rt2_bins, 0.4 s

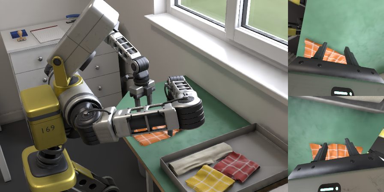R 411 -108 63, -1 3 -100, -93 -37 0, 56. L 371 98 63, 1 -7 -100, 95 31 -1, 56. Base. Camera -151 -1078 875, 35 79 -50, 90 -43 -5

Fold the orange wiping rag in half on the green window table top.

0 124 147 122 132 129 108 116 134 111 122 117 125 113 118 128 128 128
